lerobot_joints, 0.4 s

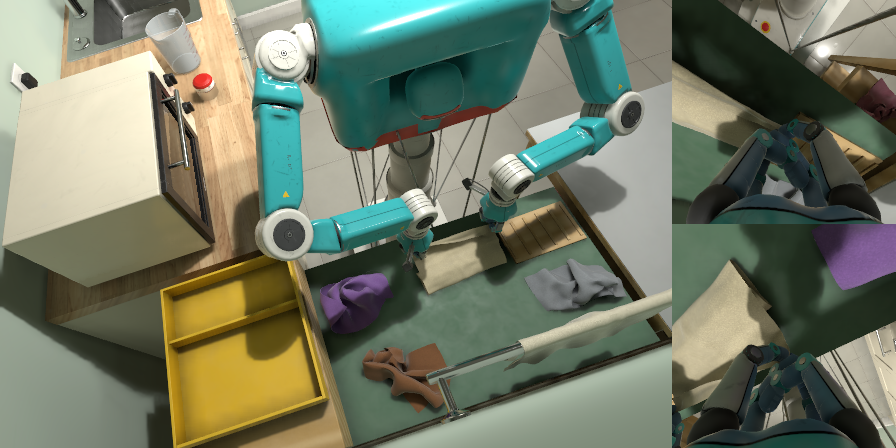R joints 60 29 -96 110 55 -72 -94, 283 -91 808, 0 1 -100, -97 -25 0, 0, tips 0 -3 119, -17 0 77, 0 9 122, 12 0 98. L joints 28 29 -65 115 36 -97 67, 269 123 807, 0 1 -100, -99 16 0, 0, tips 0 1 117, -17 0 77, 0 -10 122, 12 0 98. Torso joints 539. Base. Camera 670 -264 1773, -48 0 -88, 25 96 -14
{"right_j1.pos": 60.1, "right_j2.pos": 29.5, "right_j3.pos": -95.8, "right_j4.pos": 110.0, "right_j5.pos": 55.1, "right_j6.pos": -71.7, "right_j7.pos": -94.2, "right_grip.pos": 0, "right_thumb_x.pos": 0.0, "right_thumb_y.pos": -2.5, "right_thumb_z.pos": 119.0, "right_index_x.pos": -17.1, "right_index_y.pos": 0.0, "right_index_z.pos": 77.1, "right_middle_x.pos": 0.0, "right_middle_y.pos": 8.7, "right_middle_z.pos": 121.7, "right_ring_x.pos": 11.9, "right_ring_y.pos": 0.0, "right_ring_z.pos": 97.6, "left_j1.pos": 27.5, "left_j2.pos": 29.1, "left_j3.pos": -64.8, "left_j4.pos": 115.1, "left_j5.pos": 36.3, "left_j6.pos": -96.8, "left_j7.pos": 67.4, "left_grip.pos": 0, "left_thumb_x.pos": 0.0, "left_thumb_y.pos": 0.9, "left_thumb_z.pos": 117.4, "left_index_x.pos": -17.1, "left_index_y.pos": 0.0, "left_index_z.pos": 77.2, "left_middle_x.pos": 0.0, "left_middle_y.pos": -9.8, "left_middle_z.pos": 122.4, "left_ring_x.pos": 11.8, "left_ring_y.pos": 0.0, "left_ring_z.pos": 98.1, "t1.pos": 538.6, "forward.pos": 0.0, "left.pos": 0.0, "turn_left.pos": 0.0}

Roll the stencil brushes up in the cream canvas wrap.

{"right_j1.pos": 58.7, "right_j2.pos": 28.6, "right_j3.pos": -96.9, "right_j4.pos": 109.0, "right_j5.pos": 53.2, "right_j6.pos": -71.0, "right_j7.pos": -93.6, "right_grip.pos": 0, "right_thumb_x.pos": 0.0, "right_thumb_y.pos": 4.0, "right_thumb_z.pos": 115.0, "right_index_x.pos": -17.6, "right_index_y.pos": 0.0, "right_index_z.pos": 79.3, "right_middle_x.pos": 0.0, "right_middle_y.pos": -1.0, "right_middle_z.pos": 116.7, "right_ring_x.pos": 18.2, "right_ring_y.pos": 0.0, "right_ring_z.pos": 88.4, "left_j1.pos": 26.3, "left_j2.pos": 29.0, "left_j3.pos": -66.0, "left_j4.pos": 114.2, "left_j5.pos": 34.8, "left_j6.pos": -95.4, "left_j7.pos": 67.4, "left_grip.pos": 0, "left_thumb_x.pos": 0.0, "left_thumb_y.pos": -5.0, "left_thumb_z.pos": 112.8, "left_index_x.pos": -17.3, "left_index_y.pos": 0.0, "left_index_z.pos": 79.2, "left_middle_x.pos": 0.0, "left_middle_y.pos": 1.8, "left_middle_z.pos": 115.9, "left_ring_x.pos": 18.7, "left_ring_y.pos": 0.0, "left_ring_z.pos": 88.1, "t1.pos": 538.6, "forward.pos": 0.3, "left.pos": 0.0, "turn_left.pos": 0.0}
